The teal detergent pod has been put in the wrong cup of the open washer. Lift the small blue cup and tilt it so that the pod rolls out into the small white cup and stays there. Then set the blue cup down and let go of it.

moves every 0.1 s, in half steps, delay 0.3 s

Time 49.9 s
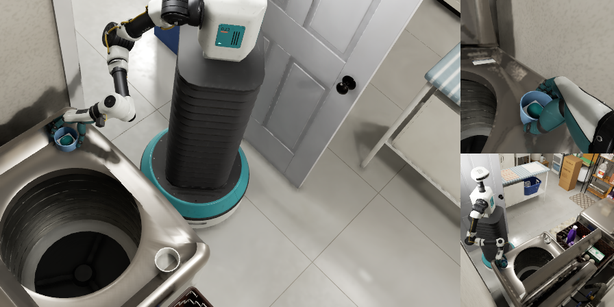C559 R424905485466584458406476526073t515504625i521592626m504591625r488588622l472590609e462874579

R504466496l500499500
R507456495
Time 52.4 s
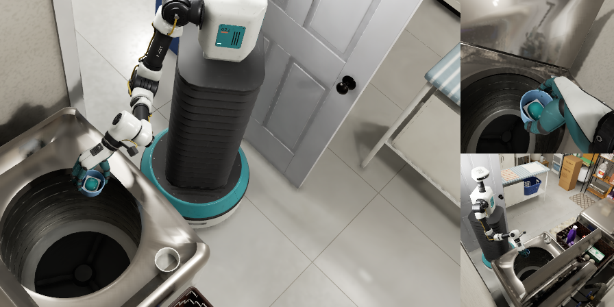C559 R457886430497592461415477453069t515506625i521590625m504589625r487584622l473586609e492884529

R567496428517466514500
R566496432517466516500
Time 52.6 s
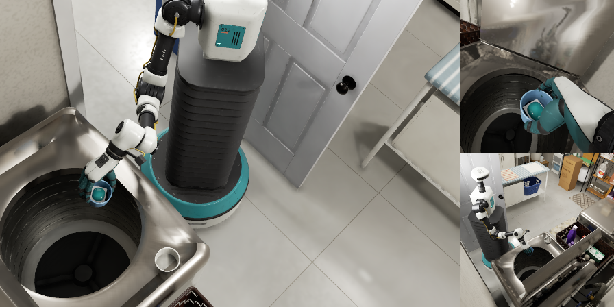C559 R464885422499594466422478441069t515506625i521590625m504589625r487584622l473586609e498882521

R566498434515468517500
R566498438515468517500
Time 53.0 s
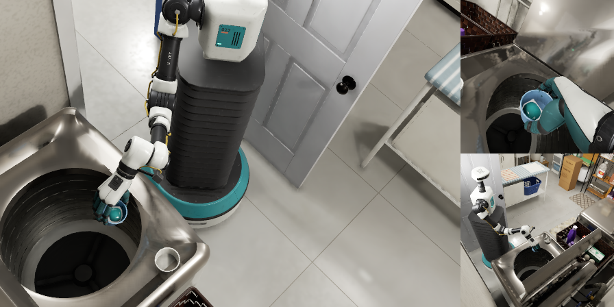C559 R477886407496597477441479422069t515506625i521590625m504589625r487584622l473586609e508874508

R560504453512472521500
R556502457510474521500
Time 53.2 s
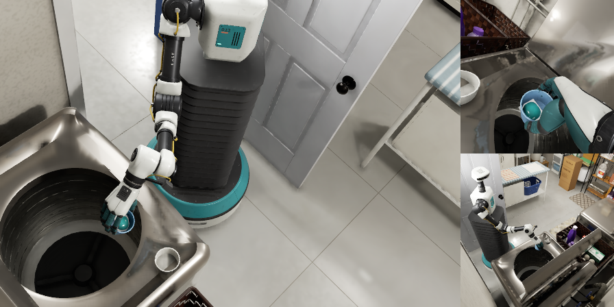C559 R483886400492598482452480414069t515506625i521590625m504589625r487584622l473586609e513869503

R549504466508476519500
R540502473507480517500
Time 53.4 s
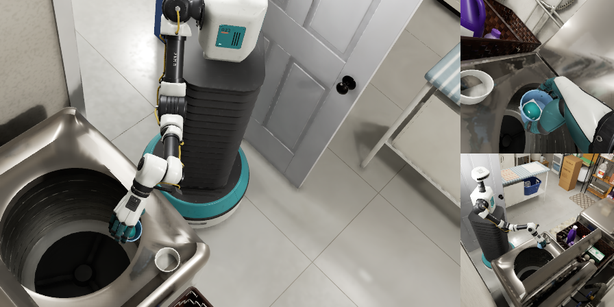C559 R490887395486598486463482409069t515506625i521590625m504589625r487584622l473586609e517865499

R534502481505484514500
R525500484503488512500
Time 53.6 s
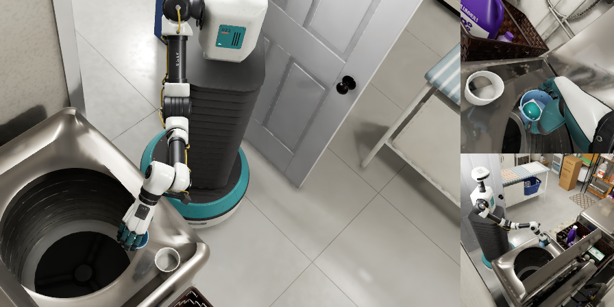C559 R495887390480597488473483405069t515506625i521590625m504589625r487584622l473586609e519861496

R517498493
hold
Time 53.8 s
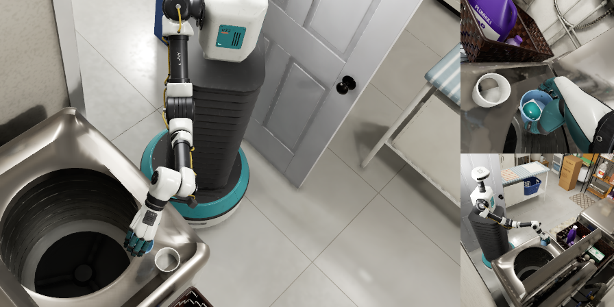C559 R498888388475596489480484403069t515506625i521590625m504589625r487584622l473586609e521858494

hold
hold
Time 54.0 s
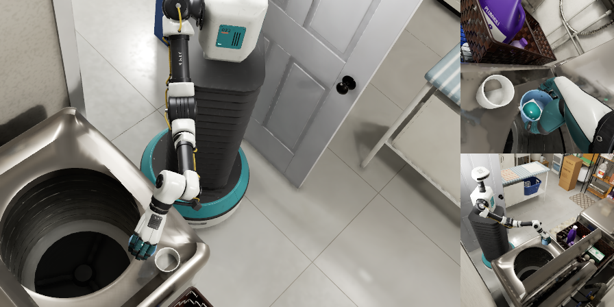C559 R501889386472595490484485402069t515506625i521590625m504589625r487584622l473586609e522857493

hold
hold
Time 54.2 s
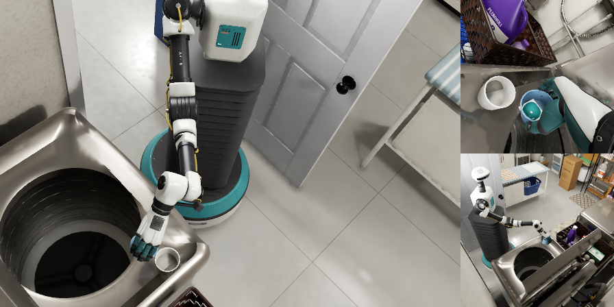C559 R501888386472595489485484402069t515506625i521590625m504589625r487584622l473586609e522857494

hold
R502496504
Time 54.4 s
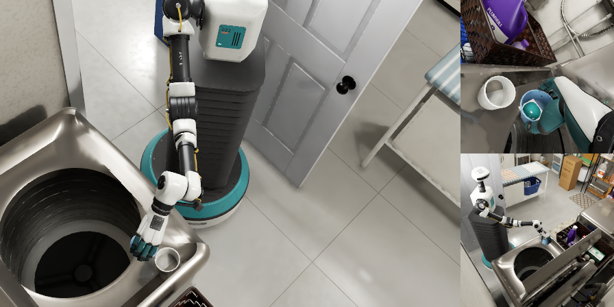C559 R501889386472595489484484402069t515506625i521590625m504589625r487584622l473586609e522857494

hold
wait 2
R502496498502494504500
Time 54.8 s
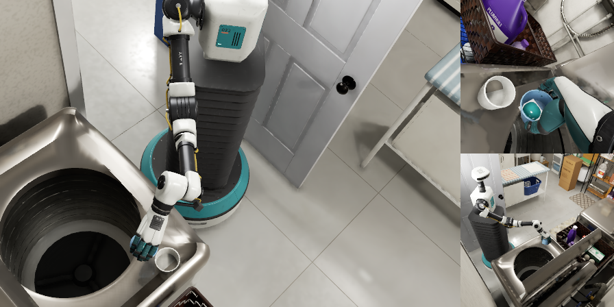C559 R501889386472595489484484402069t515506625i521590625m504589625r487584622l473586609e522858494

R503498494501488508500
R503500492503482514500
R505502490504476518500
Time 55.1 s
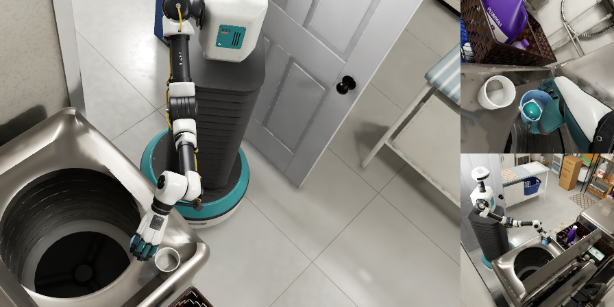C559 R501889386471595489486485402069t515506625i521590625m504589625r487584622l473586609e522857494

R507502487504472520500
R509502485502470522500
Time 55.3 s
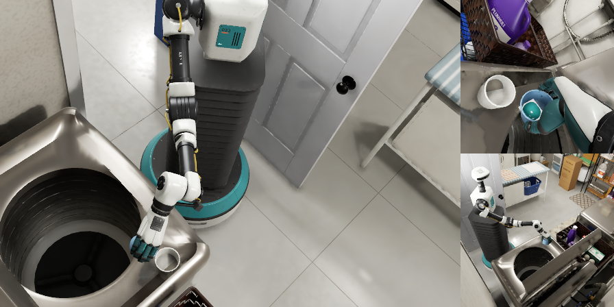C559 R501889385467594488493485401069t515506625i521590625m504589625r487584622l473586609e522857493

R511502485502468524500
R513502485500468524500
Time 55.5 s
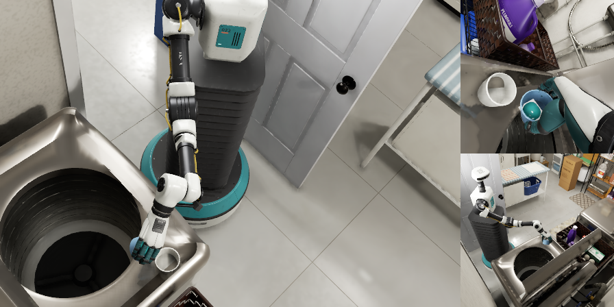C559 R501890383462592487503487401069t515506625i521590625m504589625r487584622l473586609e522856492

R513504487500470524500
R515504489498470526500
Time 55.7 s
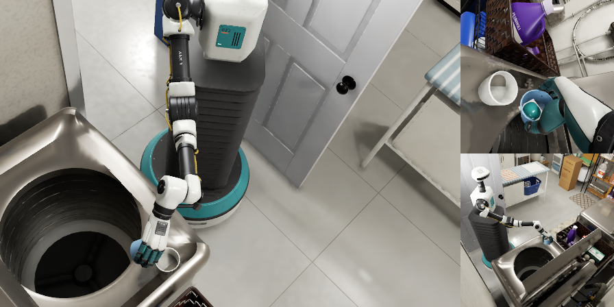C559 R502890381456588483515488402069t515506625i521590625m504589625r487584622l473586609e522855492

R517502491496472526500
R517504493494472526500
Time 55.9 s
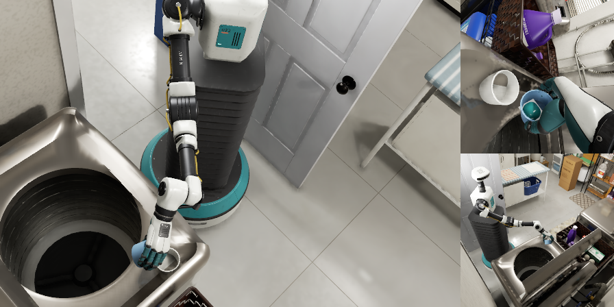C559 R502890380452585479524490403069t515506625i521590625m504589625r487584622l473586609e522855492

R516504495492472527500
R518504498491474529500
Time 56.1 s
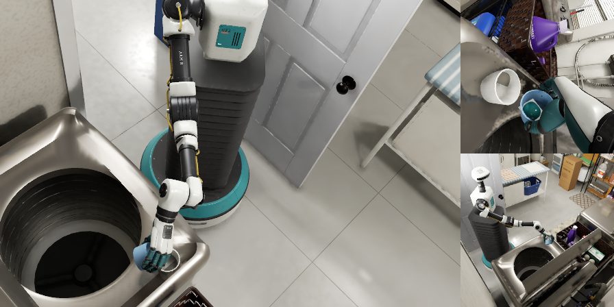C559 R504891378446579471537492408069t515506625i521590625m504589625r487584622l473586609e523855492

R518502500489478529500
R518500502488482527500
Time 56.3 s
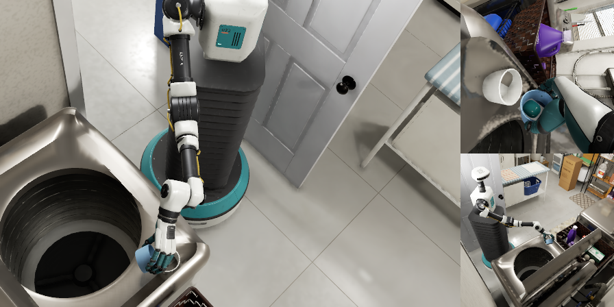C559 R505892377442573464547494412069t515506625i521590625m504589625r487584622l473586609e524857494

R516502505488484527500
R514500505490488525500
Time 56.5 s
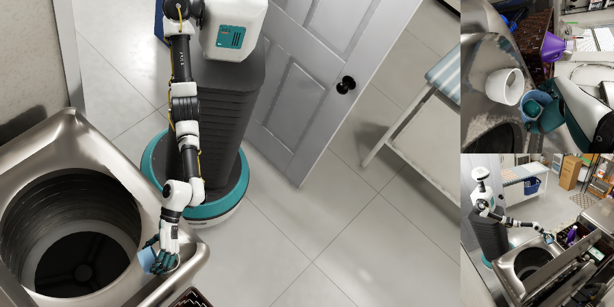C559 R507892376438565457554496416069t515506625i521590625m504589625r487584622l473586609e525859495

R512498505490492521500
R510498505490494519500
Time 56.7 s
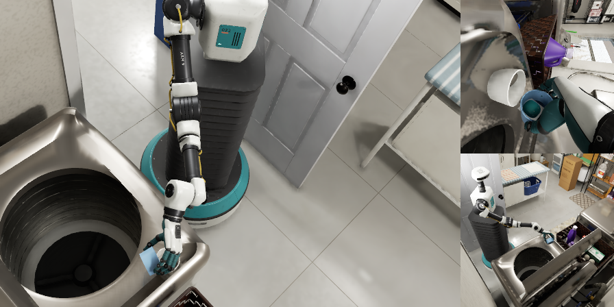C559 R508892376435557450559498420069t515506625i521590625m504589625r487584622l473586609e526861497

R509498507490498519500
R507496507490498521500
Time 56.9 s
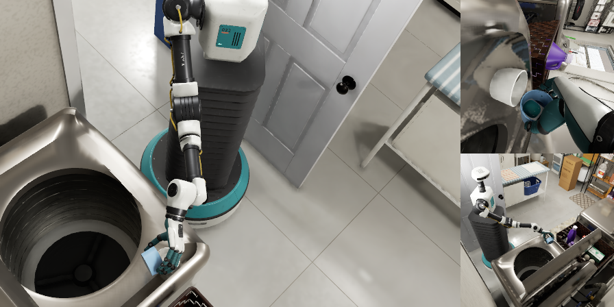C559 R509892376432550446562500422069t515506625i521590625m504589625r487584622l473586609e526863499

R510498505490500519500
R508498505490500517500
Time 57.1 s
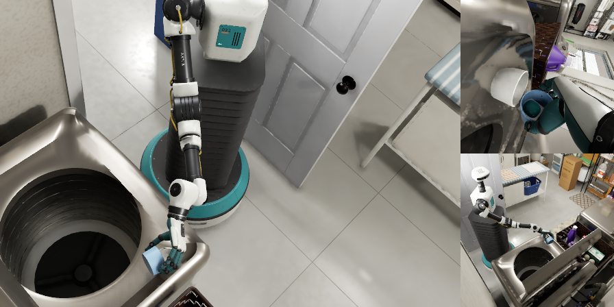C559 R510892377429543444563502422069t515506625i521590625m504589625r487584622l473586609e526864500

R508496505491500515500
R506496505493498513500
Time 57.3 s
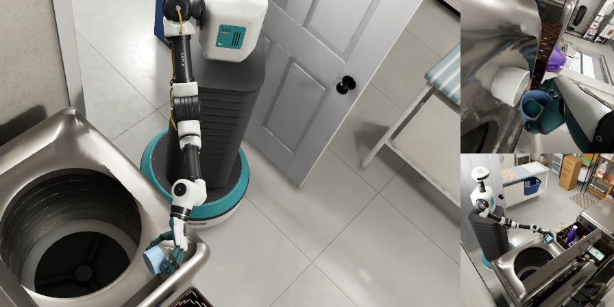C559 R510892377427536443563504422069t515506625i521590625m504589625r487584622l473586609e526865501

R504498504
hold
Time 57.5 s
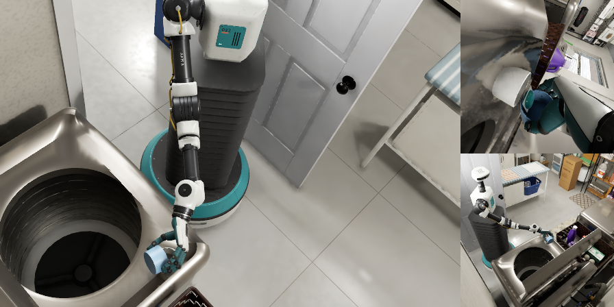C559 R511892377425531442562505422069t515506625i521590625m504589625r487584622l473586609e525866501

hold
hold
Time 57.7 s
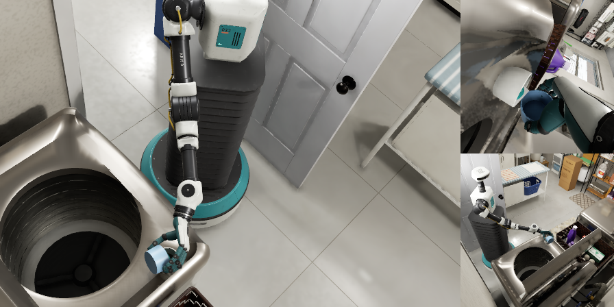C559 R511892377424527441563505422069t515506625i521590625m504589625r487584622l473586609e524866502

hold
R497490506502508496500
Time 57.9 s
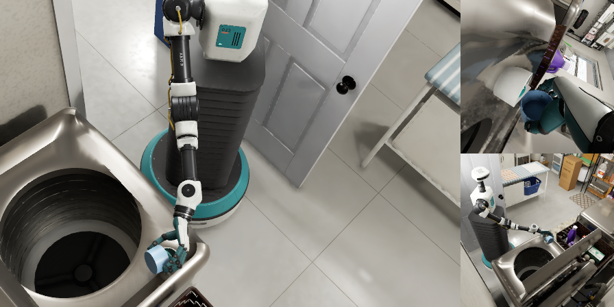C559 R511892377424527441563505422069t515506625i521590625m504589625r487584622l473586609e524867502

R495484510505514490500
R493478513505520484500
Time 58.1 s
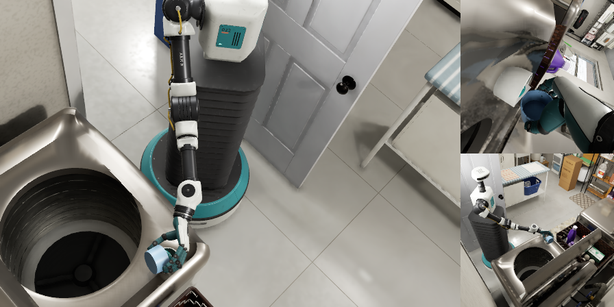C559 R511892377424527441563505422069t515506625i521590625m504589625r487584622l473586609e524867502

R488478517506526480500
R484476523508530479500
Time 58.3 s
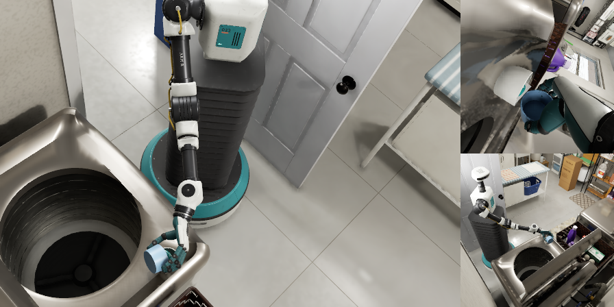C559 R510891378423531445559505420069t515506625i521590625m504589625r487584622l473586609e526866501

R482478526508532477500
R479480528506532476500
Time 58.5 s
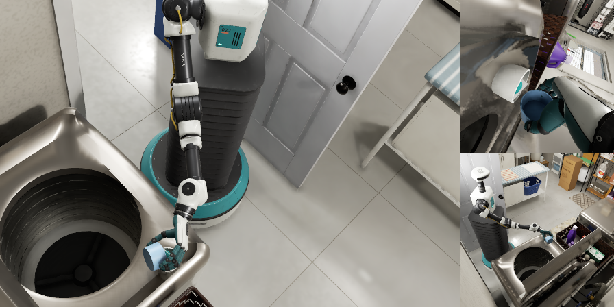C559 R509889380420537452552503415069t515506625i521590625m504589625r487584622l473586609e527865501

R475480530504532476500
R473482532502532474500
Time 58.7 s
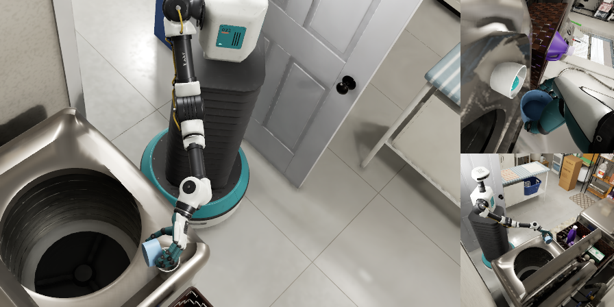C559 R507888383419545462543501410069t515506625i521590625m504589625r487584622l473586609e529864500

R471482534500532474500
R469482537500532476500
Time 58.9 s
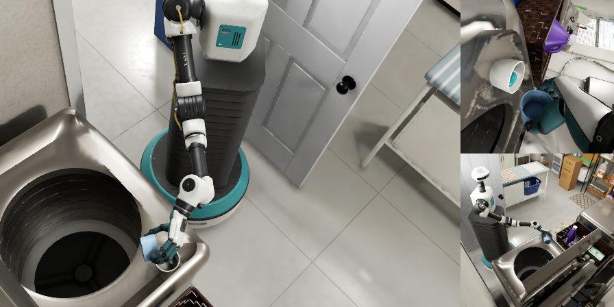C559 R504887386420553472533500405069t515506625i521590625m504589625r487584622l473586609e530863500

R468484539498532476500
R466486539496534476500
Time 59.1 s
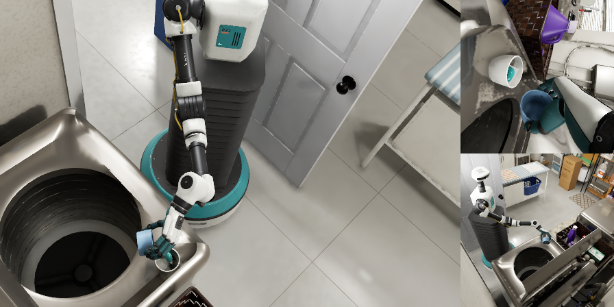C559 R501886389423560481522497402069t515506625i521590625m504589625r487584622l473586609e529863500

R466488541496534476500
R464488543494532475500
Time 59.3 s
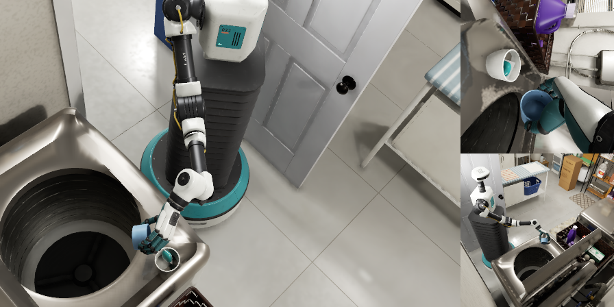C559 R498885393426567489510495401069t515506625i521590625m504589625r487584622l473586609e529864500

R464490543494532477500
R462490545492532477500
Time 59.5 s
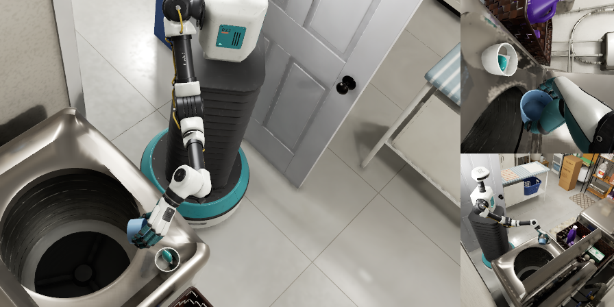C559 R494884398432573496498493400069t515506625i521590625m504589625r487584622l473586609e528864500

R462492547490532477500
R460492549490532477500
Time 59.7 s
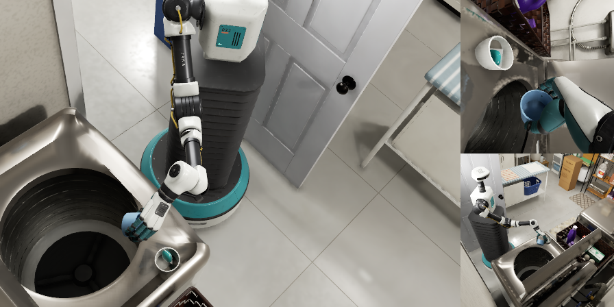C559 R490884402438579502486491401069t515506625i521590625m504589625r487584622l473586609e526866501

R460492549488532479500
R460494549486532481500
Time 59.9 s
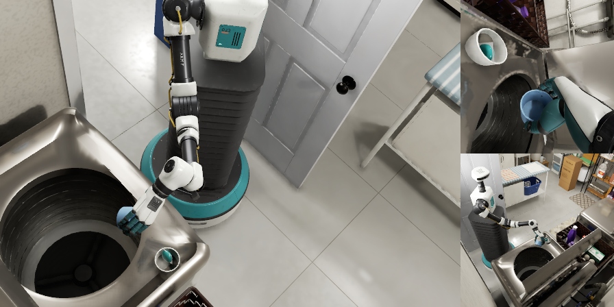C559 R486883407446584505474490404069t515506625i521590625m504589625r487584622l473586609e524868503

R459496551486532481500
R457494552486532481500
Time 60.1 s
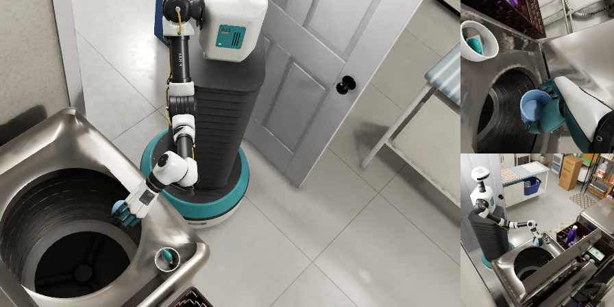C559 R482883412453588507463488408069t515506625i521590625m504589625r487584622l473586609e521870504

R459496553484532480500
R459496553481532482500
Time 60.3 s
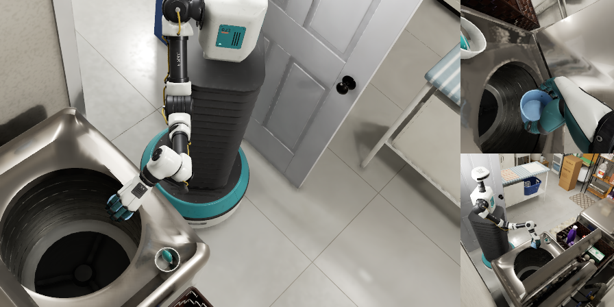C559 R478883417461592507452486413069t515506625i521590625m504589625r487584622l473586609e518872507

R459498555481532484500
R457498554481532486500
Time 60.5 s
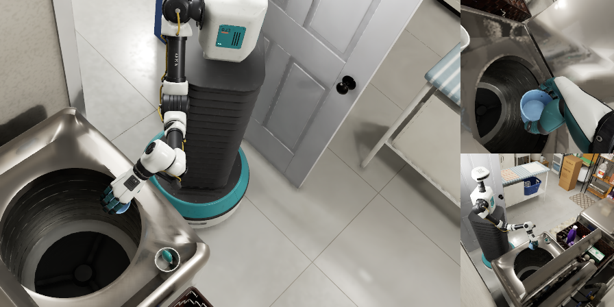C559 R474883422468595506442485420069t515506625i521590625m504589625r487584622l473586609e515875509

R457500554481532486500
R459500555479532488500
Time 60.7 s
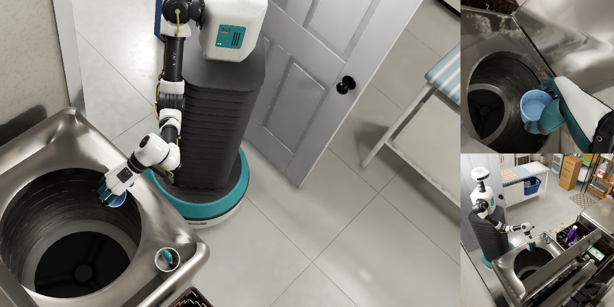C559 R470883427474597502432484428069t515506625i521590625m504589625r487584622l473586609e511878513

R459502555477532488500
R459502555477532490500
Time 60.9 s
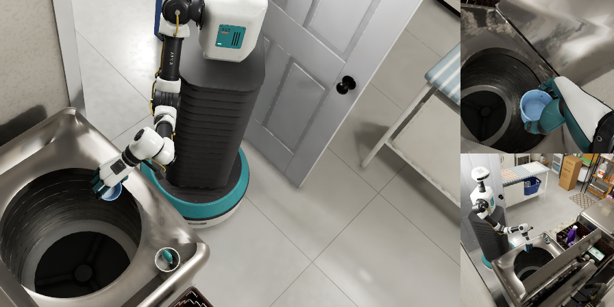C559 R466884432479598498424483438069t515506625i521590625m504589625r487584622l473586609e506880517

R459502555477532492500
R461504557477532492500
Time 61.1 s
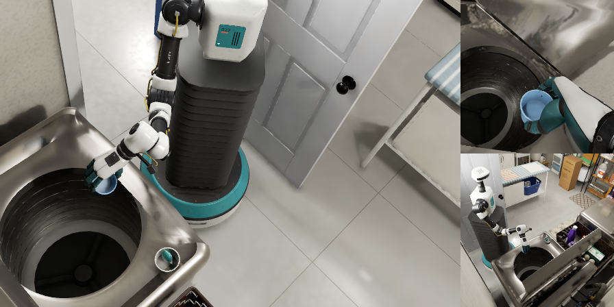C559 R461884437483598492416482448069t515506625i521590625m504589625r487584622l473586609e502883522

R461506557476532494500
R463506555476532496500
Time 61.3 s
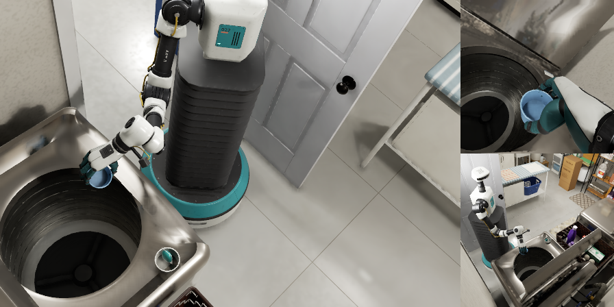C559 R457885442485598486411481460069t515506625i521590625m504589625r487584622l473586609e497884527

R463508553476532498500
R463510553476532498500
